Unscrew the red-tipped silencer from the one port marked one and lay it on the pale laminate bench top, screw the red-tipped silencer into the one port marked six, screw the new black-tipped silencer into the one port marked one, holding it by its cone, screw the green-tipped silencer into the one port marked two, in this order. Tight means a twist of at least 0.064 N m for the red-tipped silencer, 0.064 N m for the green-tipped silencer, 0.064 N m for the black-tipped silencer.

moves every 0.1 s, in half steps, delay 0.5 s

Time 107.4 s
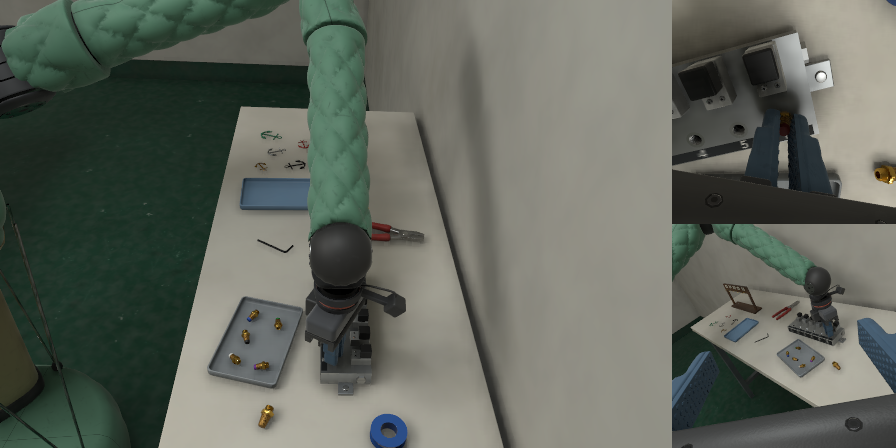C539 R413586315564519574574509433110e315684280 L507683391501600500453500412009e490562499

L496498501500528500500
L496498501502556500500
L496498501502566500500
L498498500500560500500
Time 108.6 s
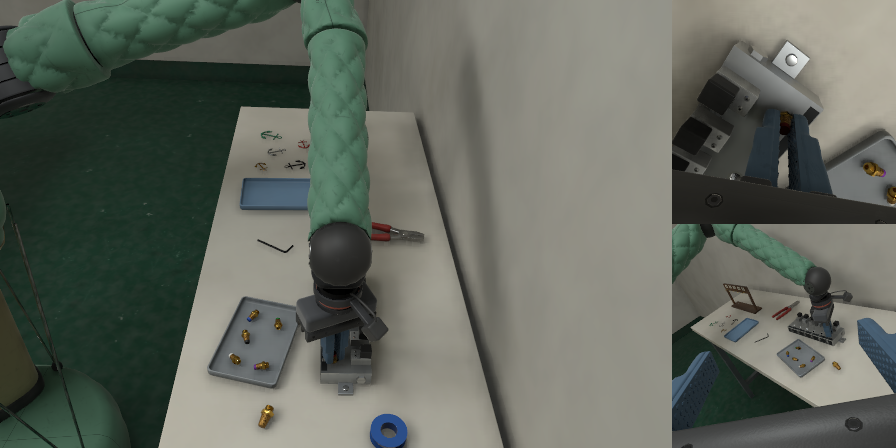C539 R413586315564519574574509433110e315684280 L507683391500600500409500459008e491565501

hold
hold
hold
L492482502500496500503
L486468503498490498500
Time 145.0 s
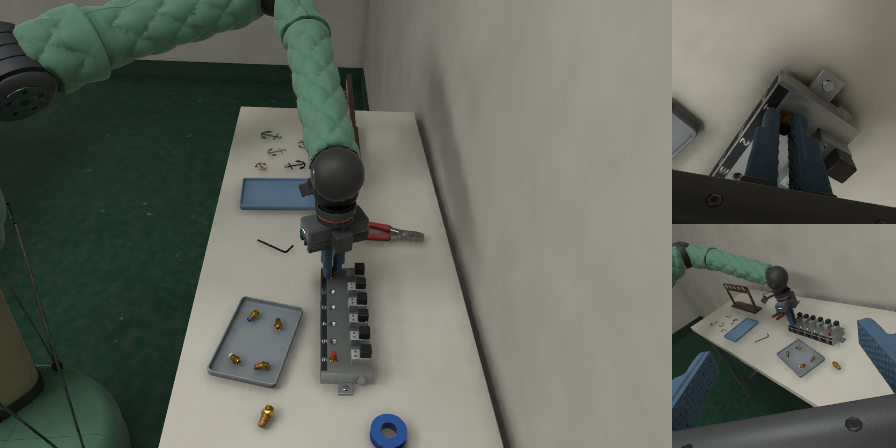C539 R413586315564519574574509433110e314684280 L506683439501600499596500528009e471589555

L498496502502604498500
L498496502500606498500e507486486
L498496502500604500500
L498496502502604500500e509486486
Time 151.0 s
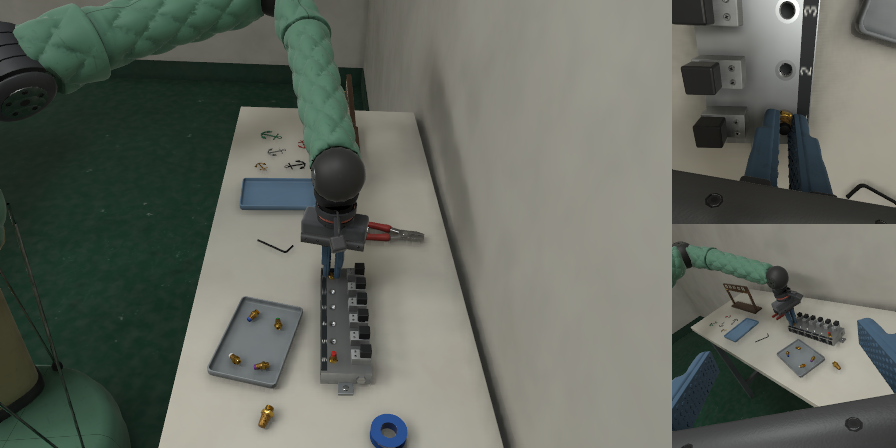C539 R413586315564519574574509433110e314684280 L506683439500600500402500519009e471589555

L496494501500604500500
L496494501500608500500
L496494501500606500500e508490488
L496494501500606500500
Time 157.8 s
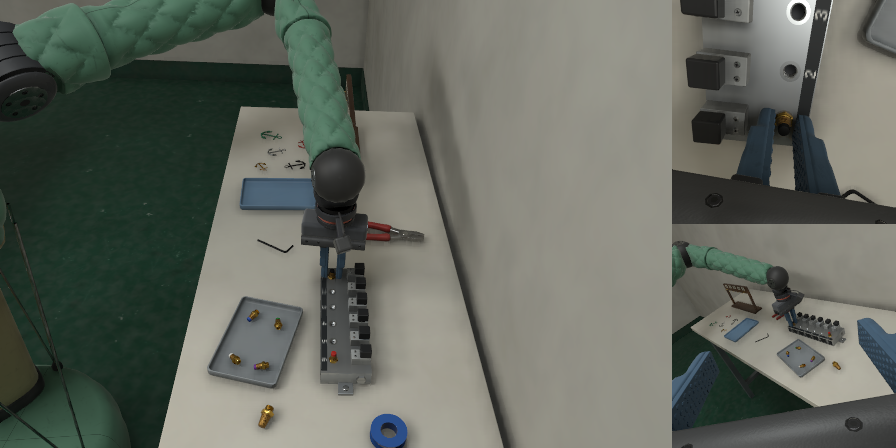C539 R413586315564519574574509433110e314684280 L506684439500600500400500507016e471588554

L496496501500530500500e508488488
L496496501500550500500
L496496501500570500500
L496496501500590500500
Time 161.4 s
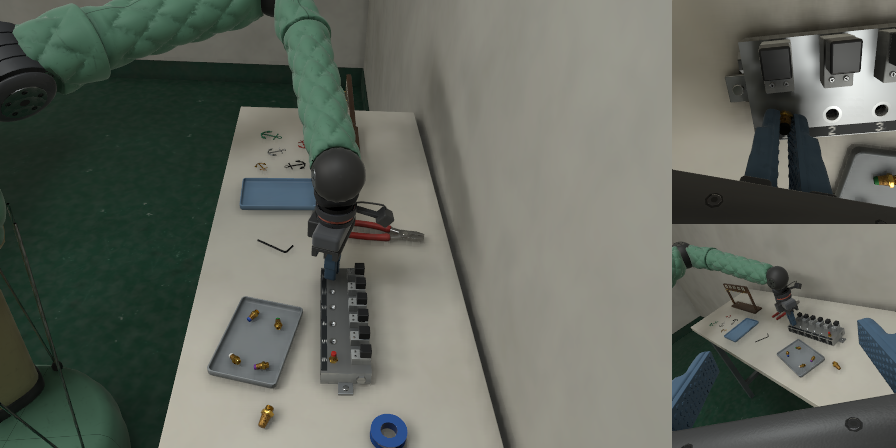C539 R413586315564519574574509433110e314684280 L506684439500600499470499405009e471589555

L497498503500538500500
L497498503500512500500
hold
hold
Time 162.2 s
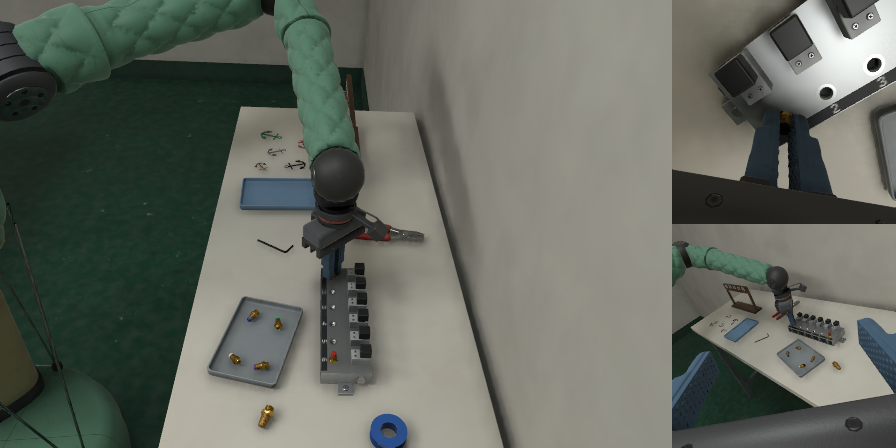C539 R413586315564519574574509433110e314684280 L506683439500600499428500431009e471589555

L498494500
hold
hold
hold
hold
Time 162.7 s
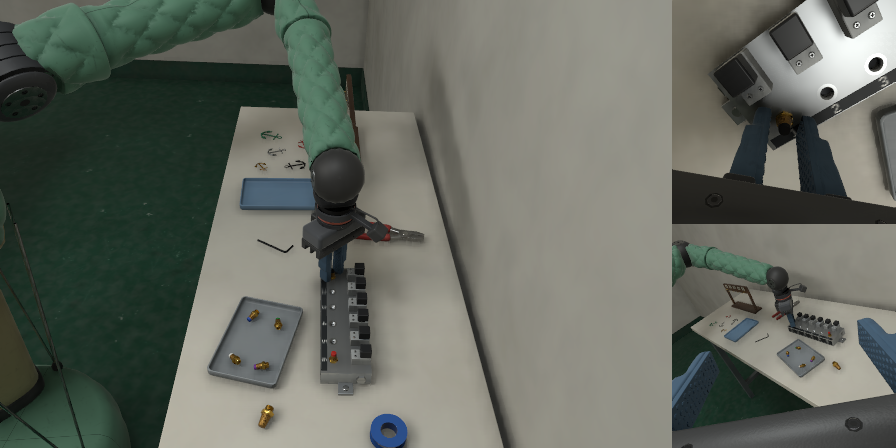C539 R413586315564519574574509433110e314684280 L506684439500600500428500431022e471588554

L494478501500498500503
L491462498500492498500
L489464496497472495500e497502505
L489472496494448493500e497510505
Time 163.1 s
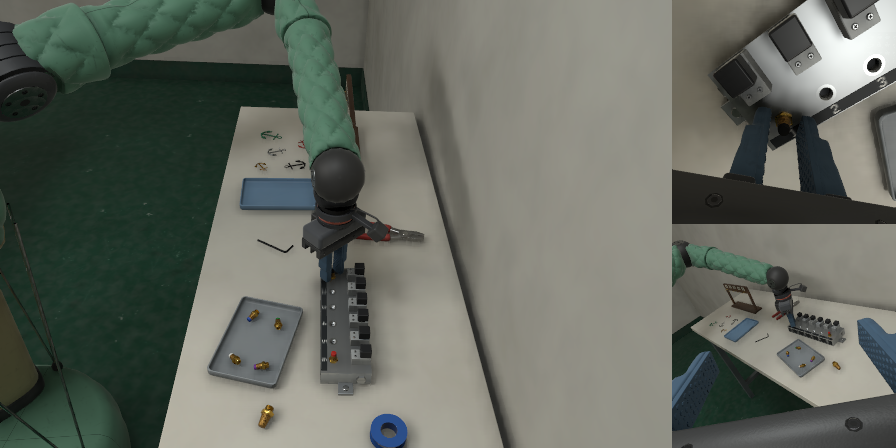C539 R413586315564519574574509433110e314684280 L506684439500600500428500431022e471588554

L489478494494438491500e500504500
L489482494496436491500
L489486494496436491500
L489486494497436488500
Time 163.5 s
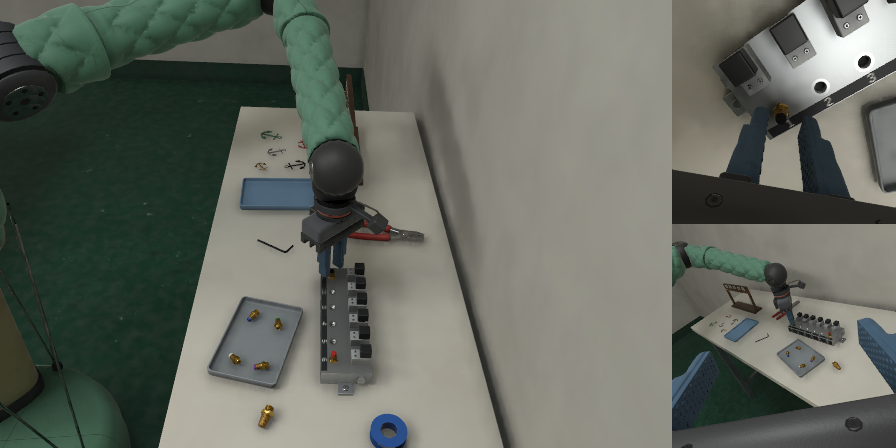C539 R413586315564519574574509433110e314684280 L506679438501600499432500427025e471589555

L487488495499436488500
L489488494502436489500
L489488494502436489500e524436452
L489490494502436489500e525440445
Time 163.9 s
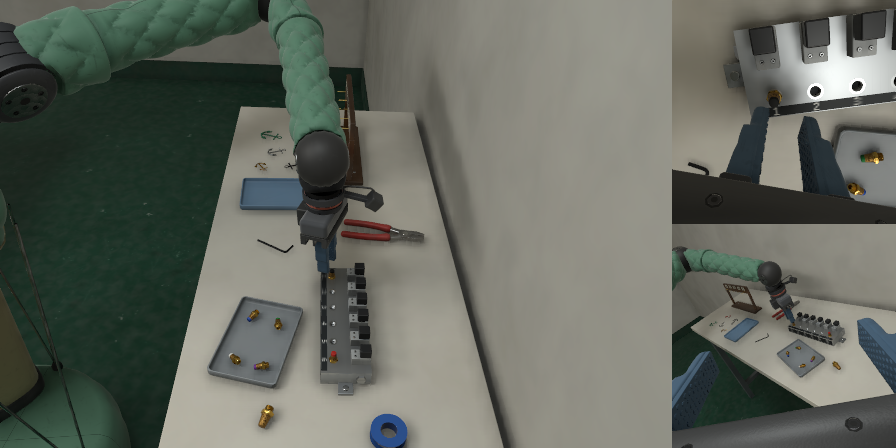C539 R413586315564519574574509433110e314684280 L504675437509600497473500404025e469593558

L489492494504436491500e529436434
L489492494506434490500
L487492495508434490500
L489492494509436492500
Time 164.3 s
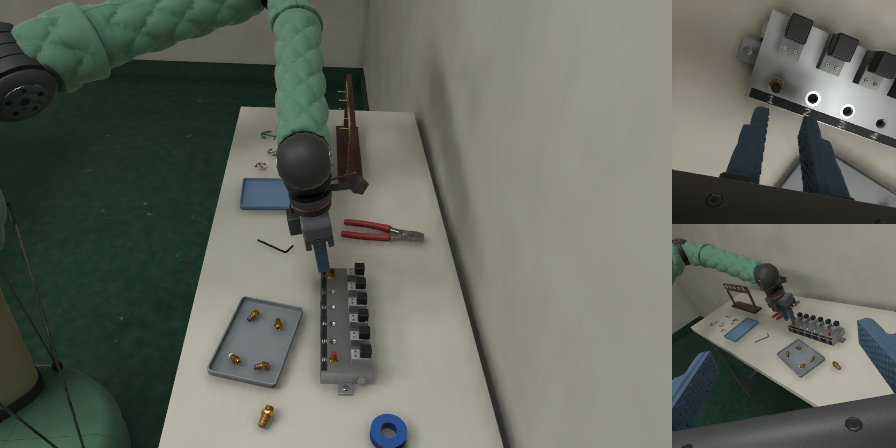C539 R413586315564519574574509433110e314684280 L502673435517598504521500402025e471586554

L489492494509436494500
L489494494509436494500e525466427
L488494492509436496500
L489494494510436498500
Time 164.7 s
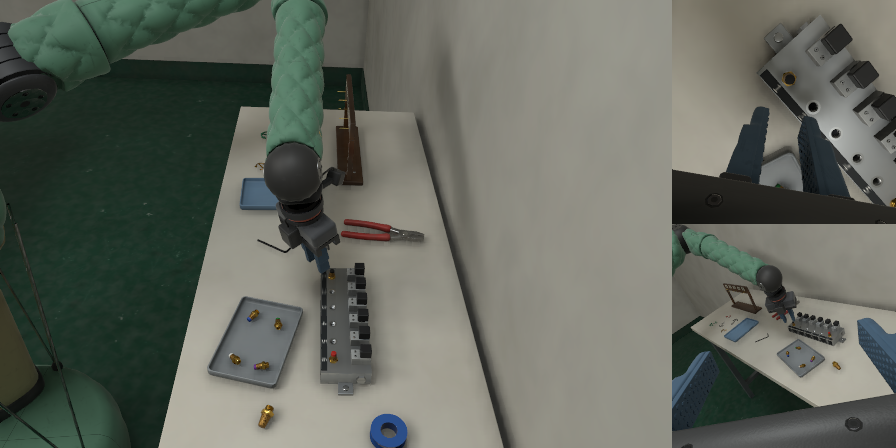C539 R413586315564519574574509433110e314684280 L500673434520597517565500424025e476574543

L489494494510434498500
L488494492510436500500
L488496492511436502500
L488496492511436502500
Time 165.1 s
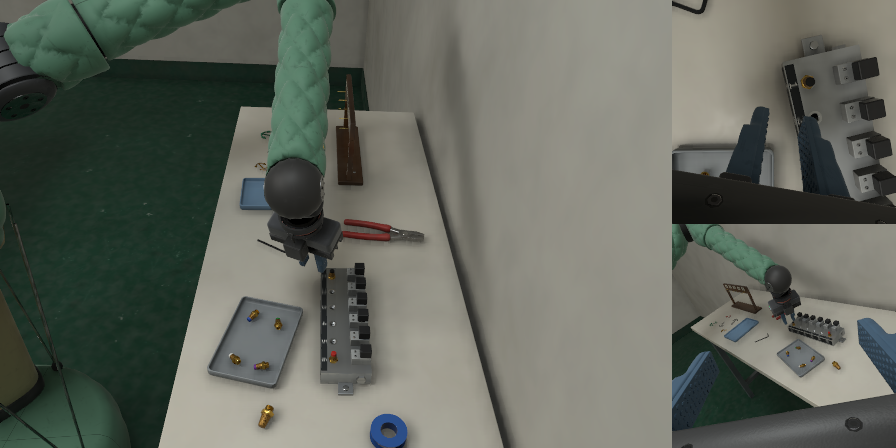C539 R413586315564519574574509433110e314684280 L498672432512594532593500464025e480564530

L489496494511436504500e514506468
L489496494509436504500e511512477
L488496492510436506500e511514483
L488496492508436509500e509514492
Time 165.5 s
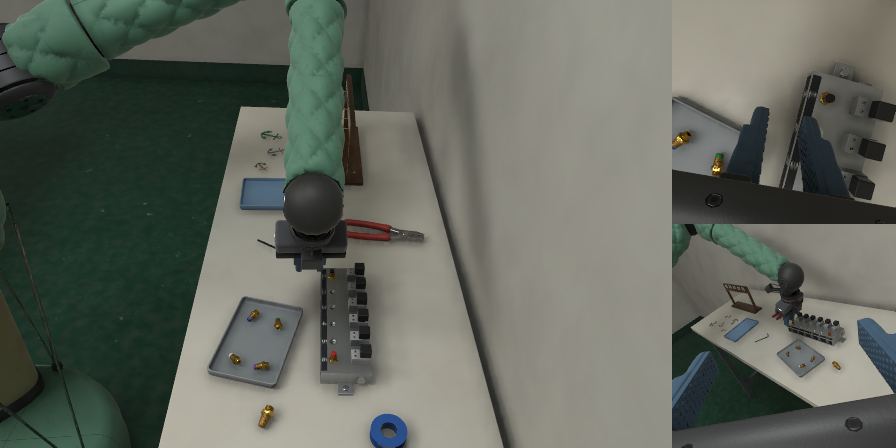C539 R413586315564519574574509433110e314684280 L496671431495591541599500513025e483559519

L488498492506436509500e506516501
L489498494506436509500e504520509
L489498494506434509500e502524518
L488500492504436509500
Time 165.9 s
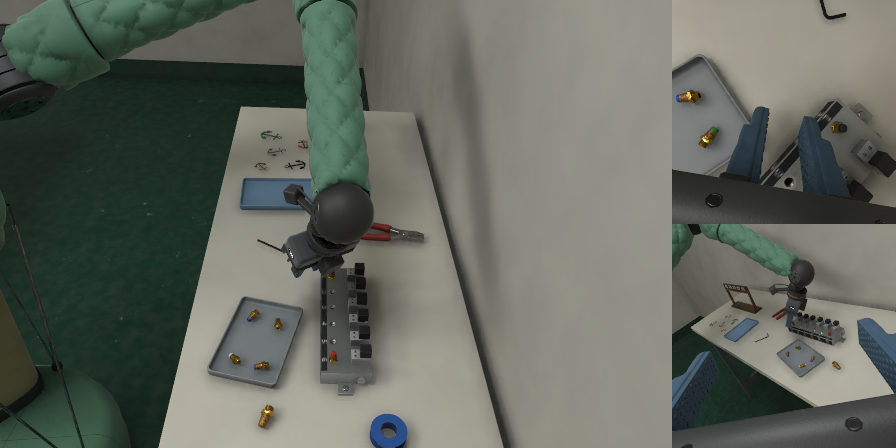C539 R413586315564519574574509433110e314684280 L494671429472587540582500558025e485559515

L488500492502434510500
L488500492500434510500
L488500492498436511500
L488500492498438511500
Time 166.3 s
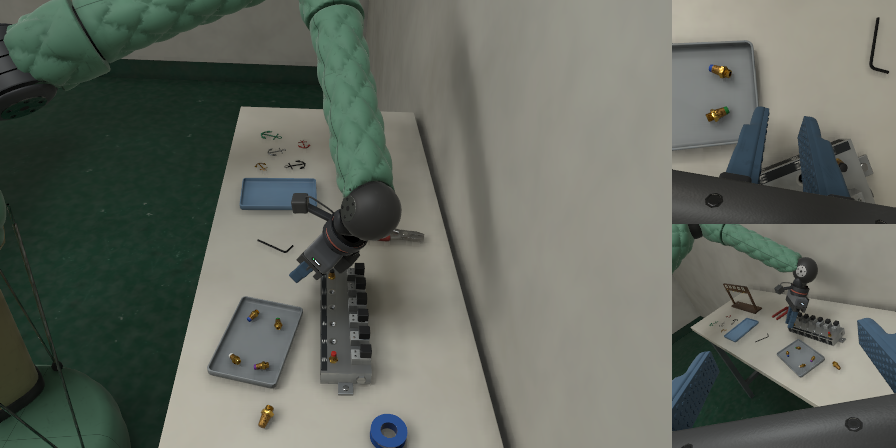C539 R413586315564519574574509433110e314684280 L492672427452583527550500587025e485563518

L488500492496436511500
L488500492496436511500
L490500494496442509500
L491500496495450505500
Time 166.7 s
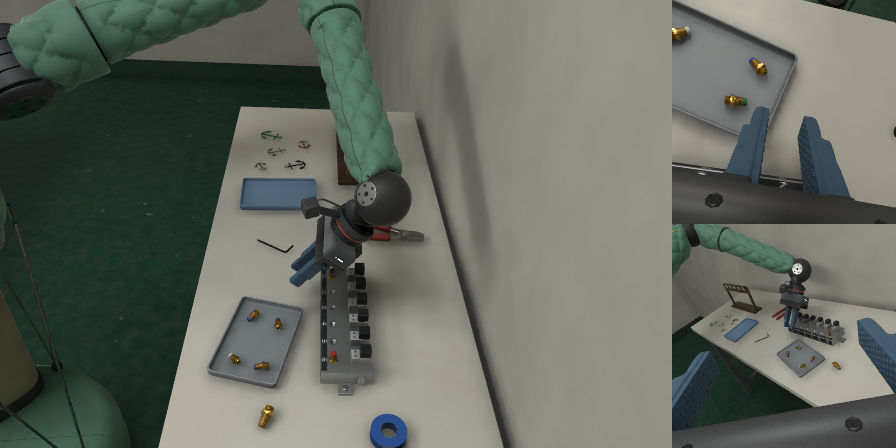C539 R413586315564519574574509433110e314684280 L490672425438578497496500600025e482569530

L491500498495456505500e461602566
L489498498495466505500e460618560
L489498498495474503500e462620543
L492500500497476503500e467592528
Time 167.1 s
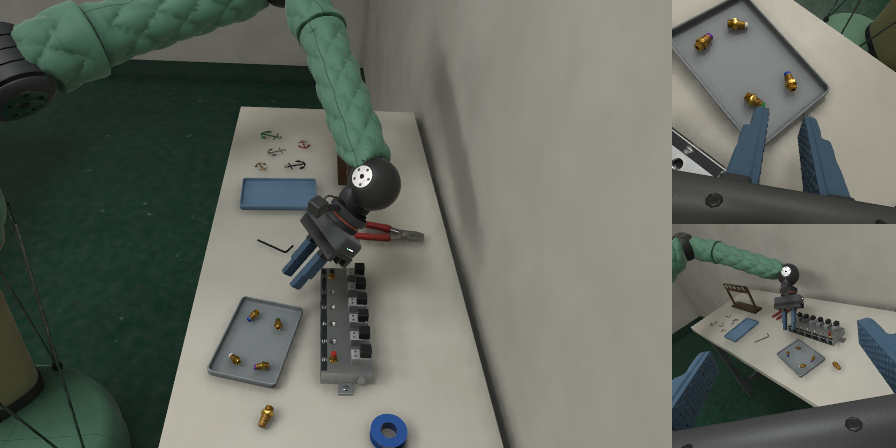C539 R413586315564519574574509433110e314684280 L488673424439573470455500589025e475581547

L492502500498476502500e472562520
L491500496497472503500e469554519
L489502494493458504500
L490504492490444502500
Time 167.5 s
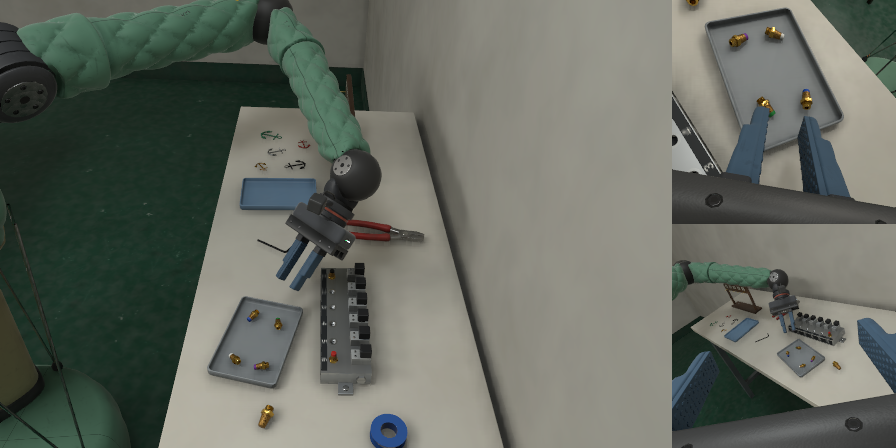C539 R413586315564519574574509433110e314684280 L487674422450569448428500570025e465608564

L490506492490438502500
L490508490490436502500e436562526
L489512488490438500500
L489514486490446500500
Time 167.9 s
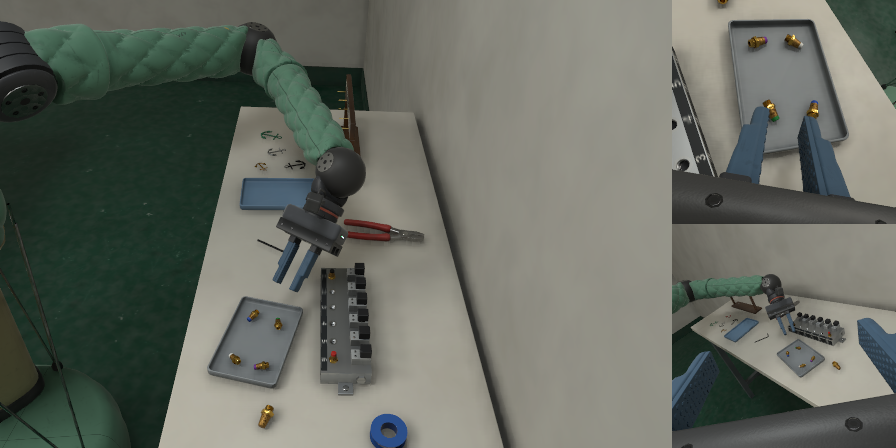C539 R413586315564519574574509433110e314684280 L486675421460567438416500554025e455629571

L491516486494468499500
L493520487
L496514493
hold
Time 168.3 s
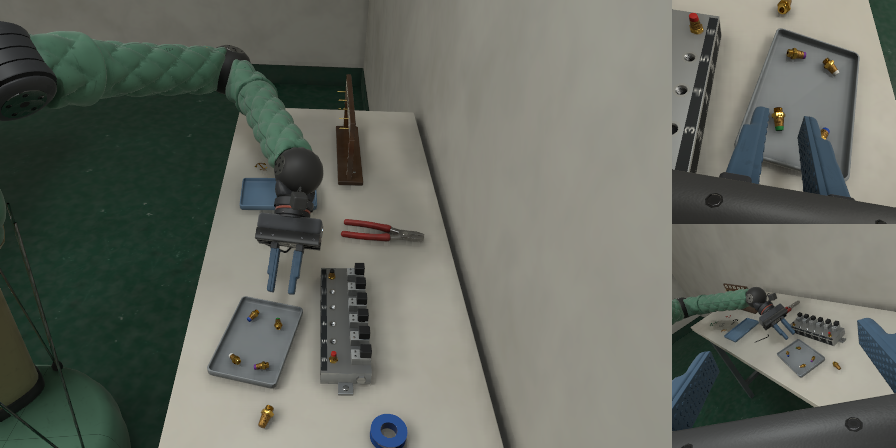C539 R413586315564519574574509433110e314684280 L484677419495561421400500506025e439646578

hold
hold
L496496501
hold
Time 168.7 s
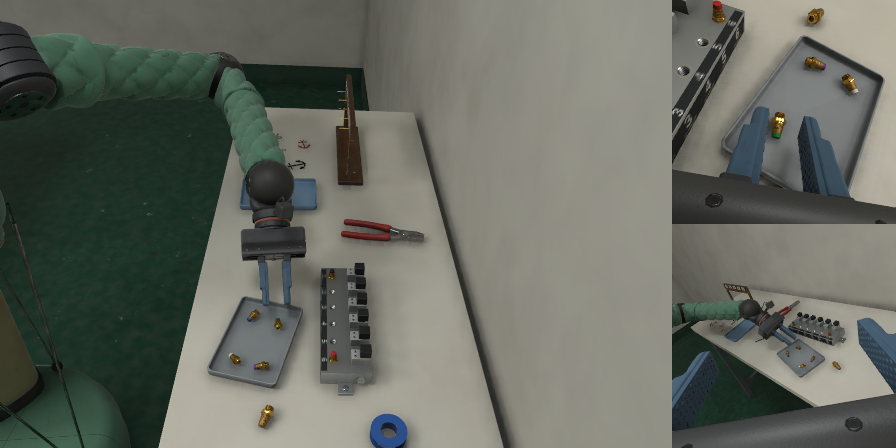C539 R413586315564519574574509433110e314684280 L483682416511558419401500486025e434652580

L498498498
hold
hold
hold
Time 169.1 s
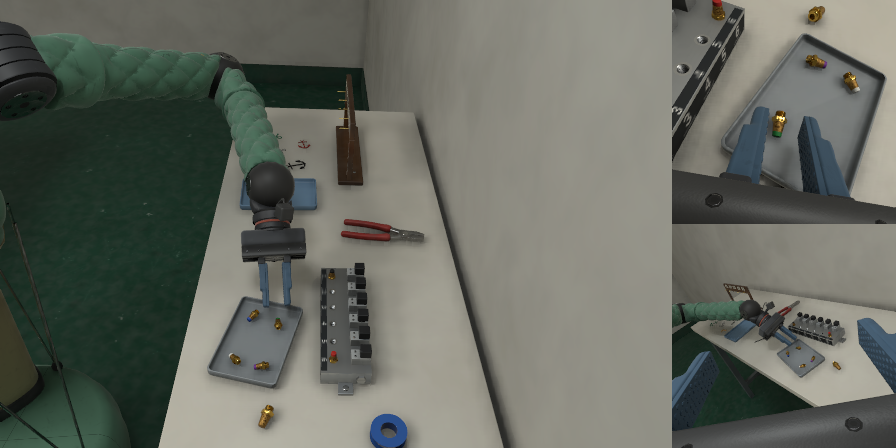C539 R413586315564519574574509433110e314684280 L483682417511558419401500487025e434652580

L497500497
L499508494
L500516492e521490491
L500522490498500500500e522490489
L498518492
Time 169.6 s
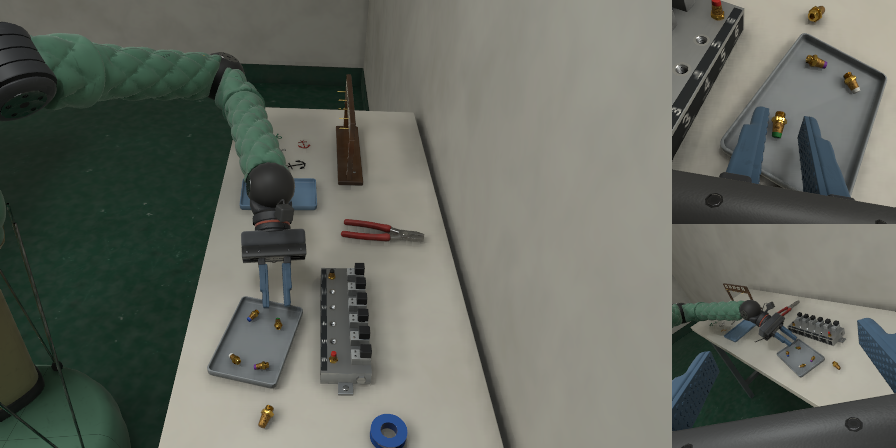C539 R413586315564519574574509433110e314684280 L483682416511558419401500487025e434652580

L497514497
L498506498
L498502500
hold
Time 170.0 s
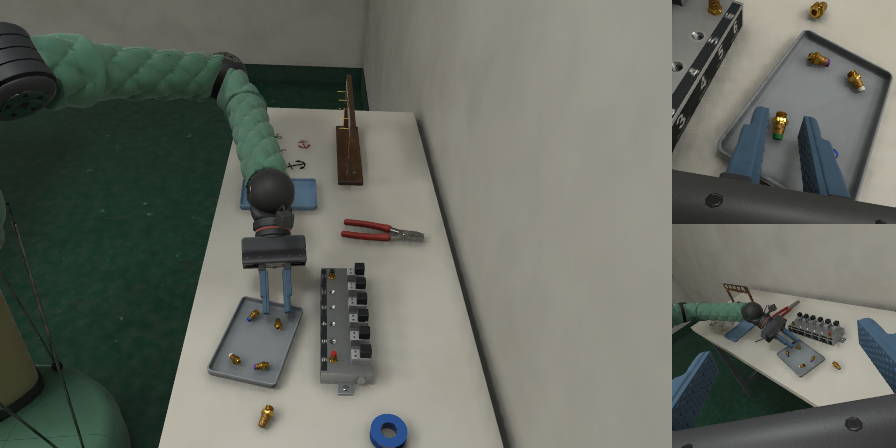C539 R413586315564519574574509433110e314684280 L483685415511558419401500487025e436651579

hold
hold
L498496500500500500475
hold
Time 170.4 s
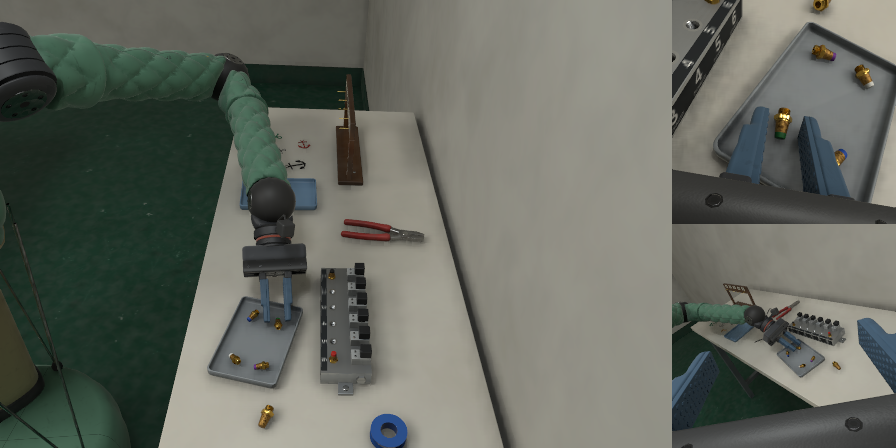C539 R413586315564519574574509433110e314684280 L483689414511557419401500487025e437651578

hold
hold
hold
hold
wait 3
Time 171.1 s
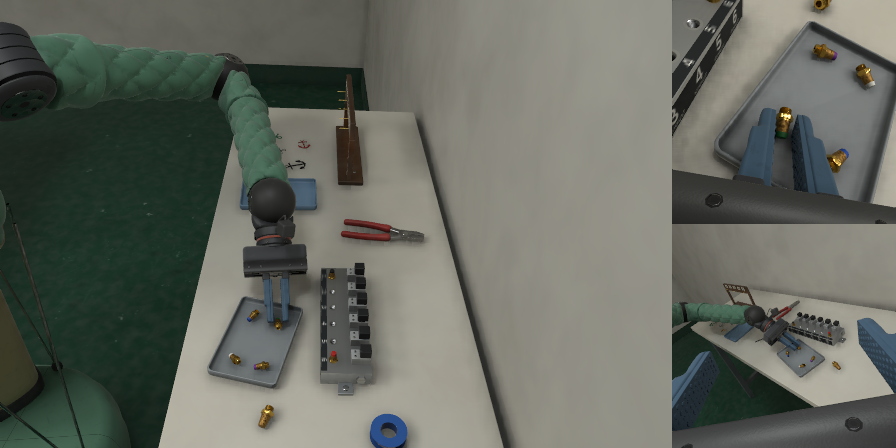C539 R413586315564519574574509433110e314684280 L483689414511557419401500487009e437651578

hold
hold
hold
L500482502504504499500
L505468505508508500500
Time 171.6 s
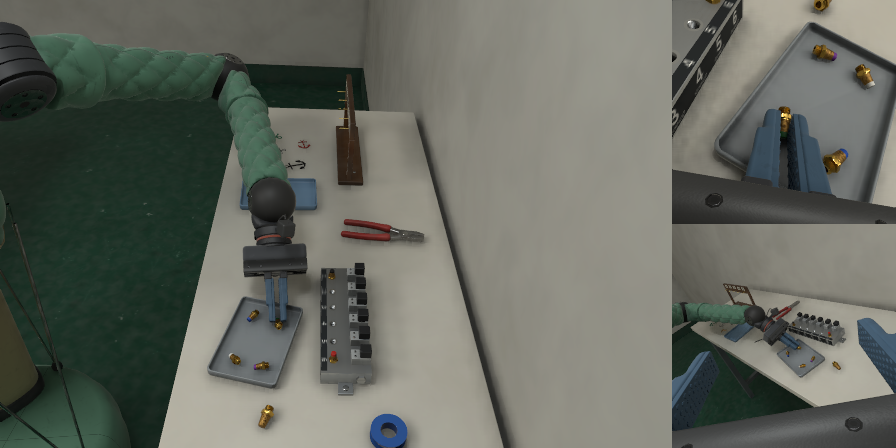C539 R413586315564519574574509433110e314684280 L483689414511557419401500487008e437651578

L508464509522522499500e559434481
L513466512537534500500
L515472511541538499500
L513476512538538496500
L511480512536534494500
L513480514537534490500
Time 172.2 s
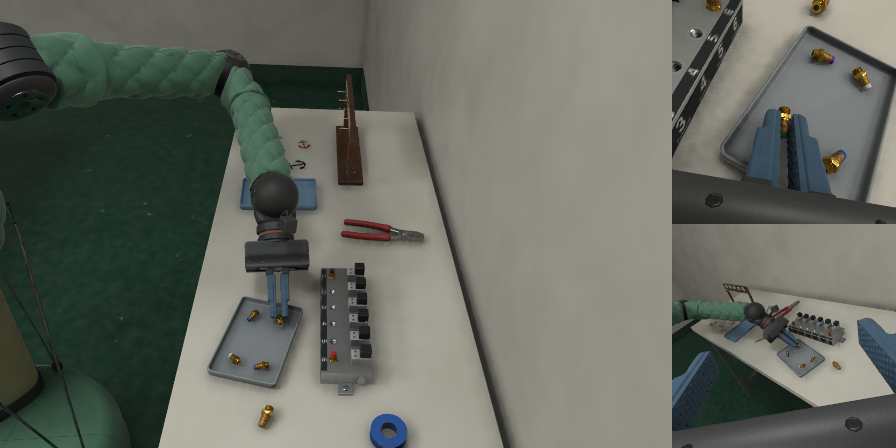C539 R413586315564519574574509433110e314684280 L484686414508559420401500490008e439648578

L513482514536536488500e573336421
L513484514538538486500
L513486514541542481500
L515484513538542476500
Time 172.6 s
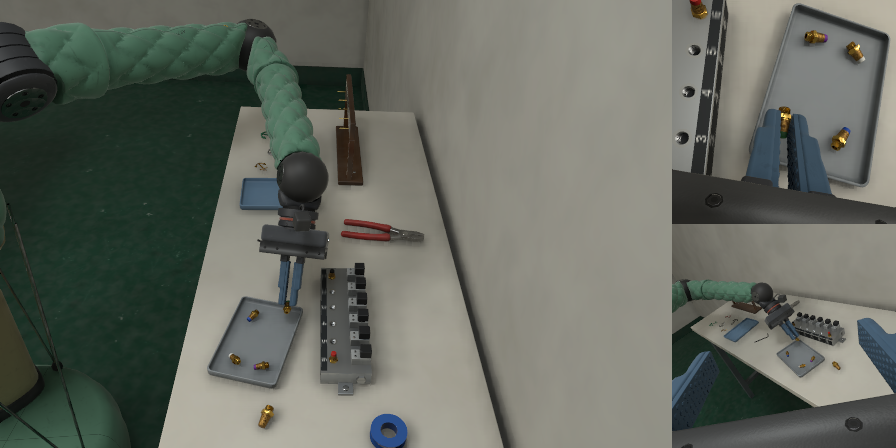C539 R413586315564519574574509434110e315684280 L488680417490579439401501516008e456625571

L516484515537544474500
L516488515535544472500e530422420
L517488515532542469500e525442425
L518490517531542463500e519442428
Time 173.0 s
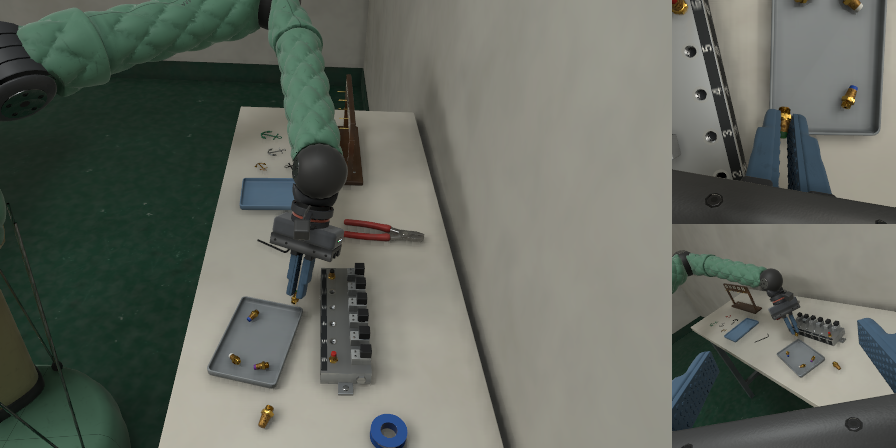C539 R413586315564519574574509433110e314684280 L491677420485593468410500543008e470594556

L516490515526544462500
L515492513522544460500
L515492513520542459500
L517494515517542457500
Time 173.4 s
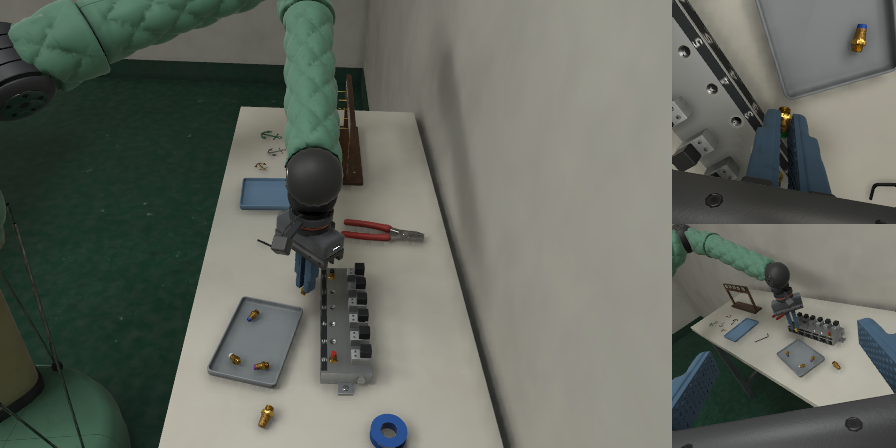C539 R413586314564519574574509433110e314684280 L495675422498600498429500570008e477572540

L517498515513542456500
L516502515507542458500
L513506512504536462500
L508512510503522475500
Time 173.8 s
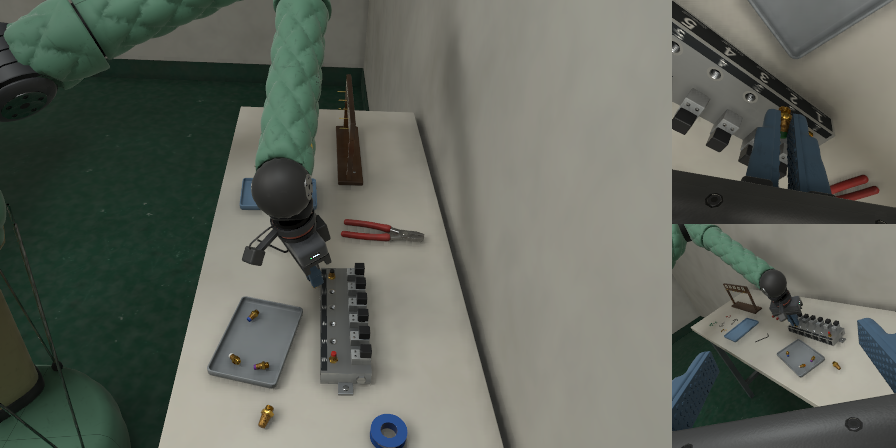C539 R413586315564519574574509433110e314684280 L500674425529595513456501590008e479562530

L506514507501510487500
L502508502
L498500500500502498500
hold
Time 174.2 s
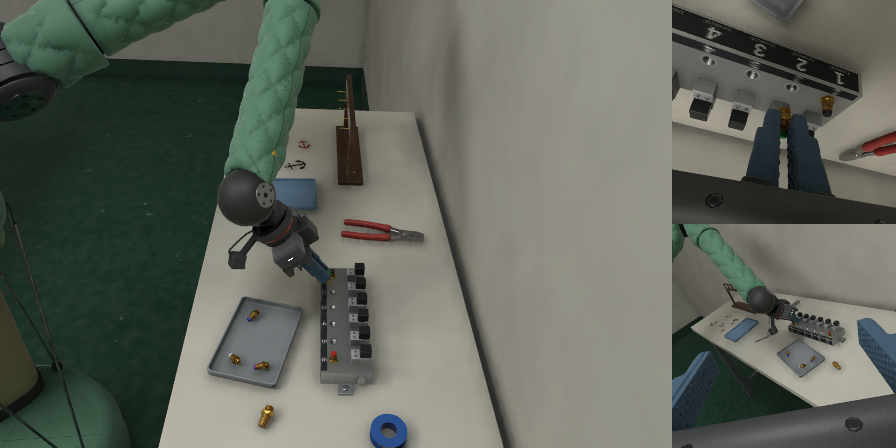C539 R413586315564519574574509433110e315684280 L503674428557581510483500599008e479559528

hold
hold
hold
L500496500
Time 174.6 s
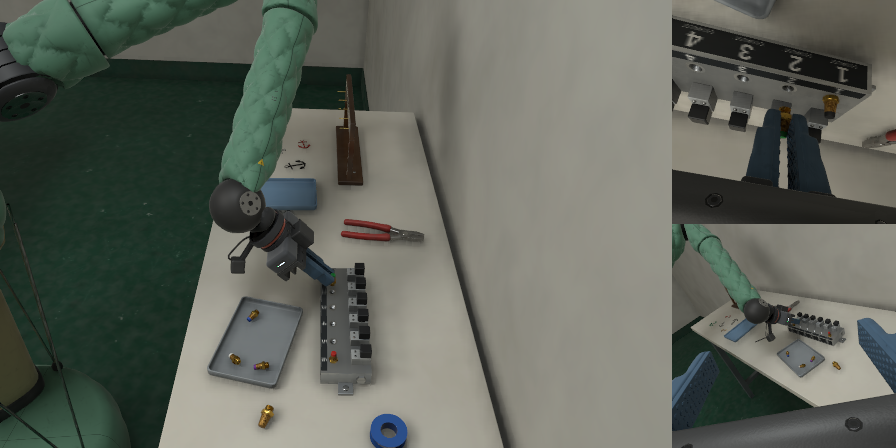C539 R413586315564519574574509433110e314684280 L506677430570571502498500600008e480562529

hold
hold
hold
L498500500
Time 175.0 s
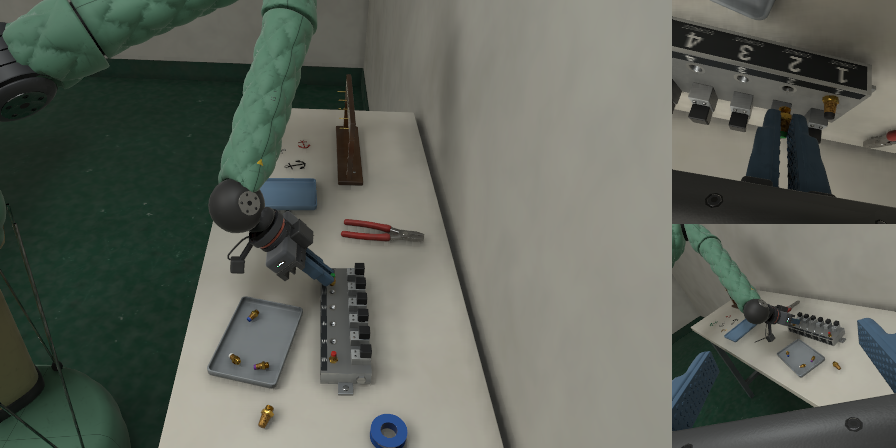C539 R413586315564519574574509433110e314684280 L505677430570571501498500600008e480562529

L498506500
L498514500
L498518500
L498514500
L498506500
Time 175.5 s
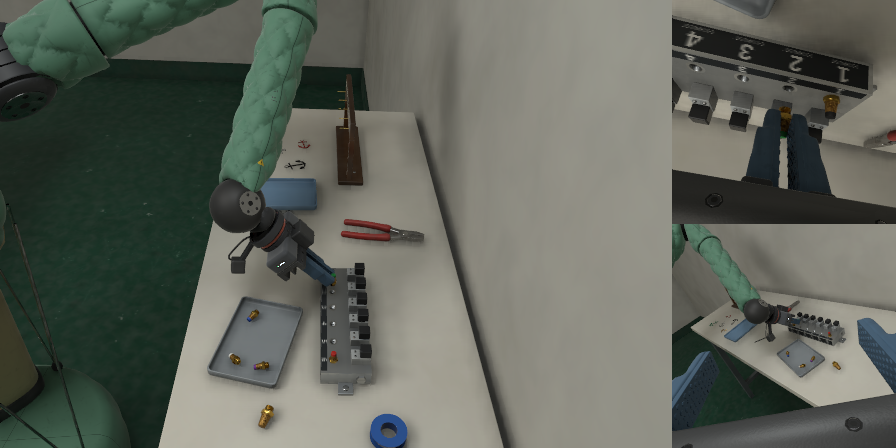C539 R413586315564519574574509433110e314684280 L506677430570571501498500600008e480562529

L496500501
L498500500
hold
hold
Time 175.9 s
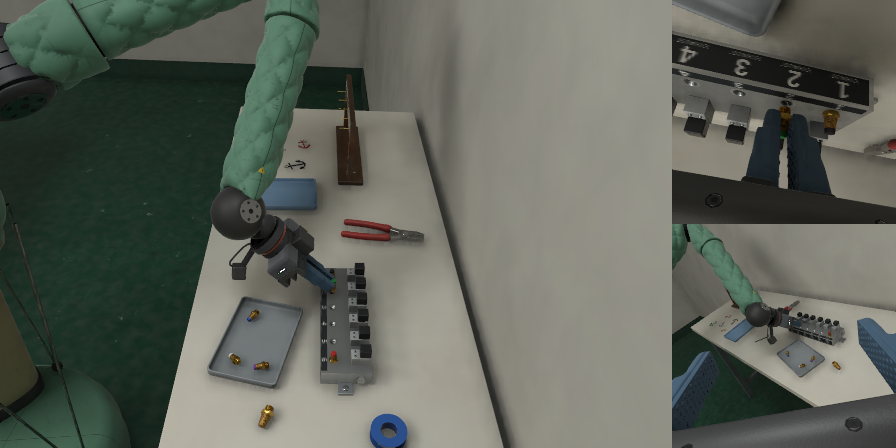C539 R413586315564519574574509433110e314684280 L506681429570571501498500600008e481564528

L500496500500500500500
hold
hold
hold
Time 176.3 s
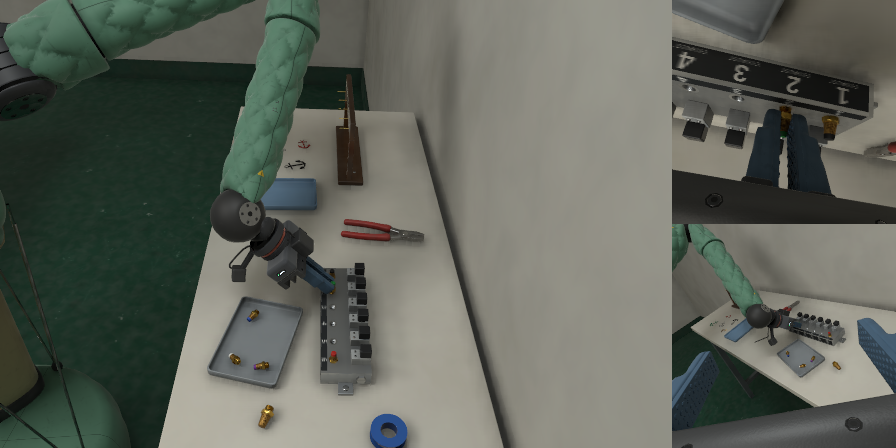C539 R413586315564519574574509433110e314684280 L506682429571571501498500600007e482564527

L498496500
hold
hold
hold
L498496500500500500514
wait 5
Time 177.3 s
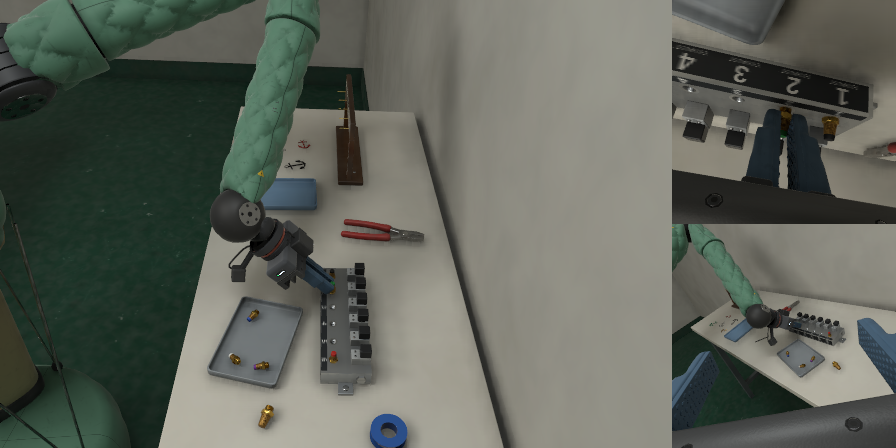C539 R413586315564519574574509433110e314684280 L506682429571571501498500600007e482564527

hold
hold
L496496501
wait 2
L498496500500500502500
L498498500500500510500
L500500502498500521500
L501498504499498535500
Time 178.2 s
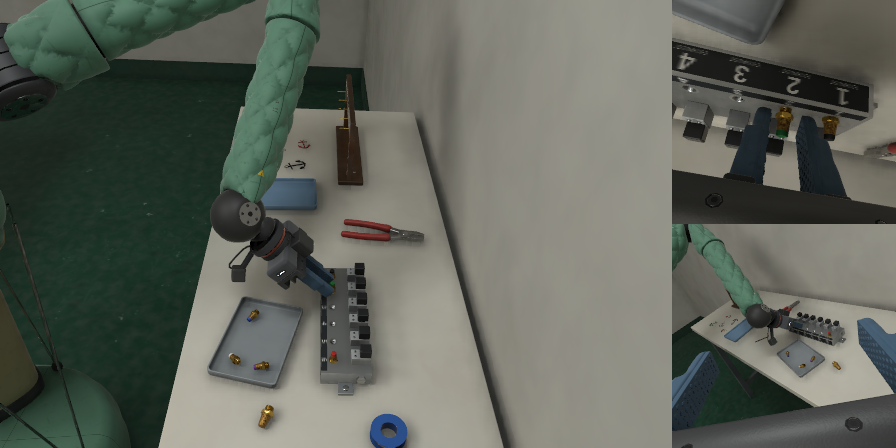C539 R413586315564519574574509433110e314684280 L506682429570571501498500600021e482564527

L501496504500498549500
L500496500499500553500
L500496498498500556500
L500496500498500556500
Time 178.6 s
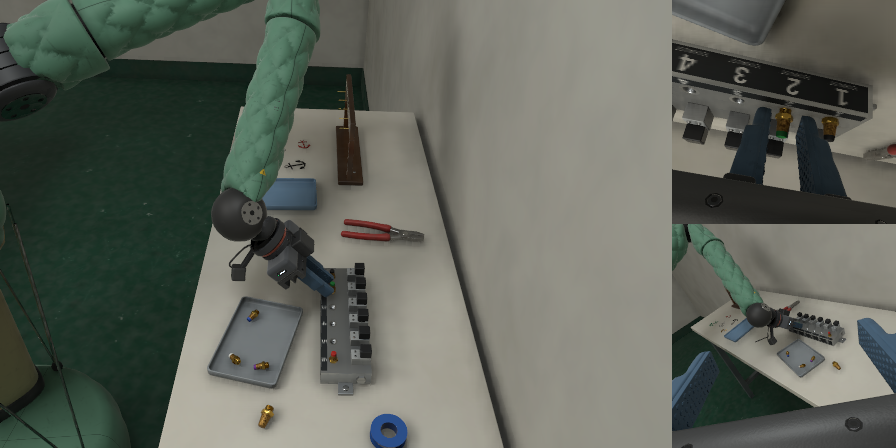C539 R413586315564519574574509433110e314684280 L506682429568573501498500600021e481564528

L500496500498500549500
L498494500498500539500
L496494499499500525500
L496496501501500512500
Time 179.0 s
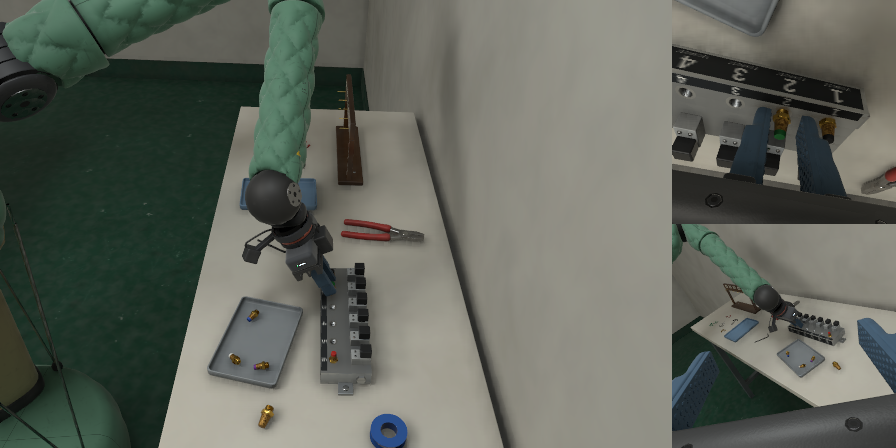C539 R413586315564519574574509433110e314684280 L506682430545589501498500600021e477562534

hold
hold
hold
L498498502500500500478
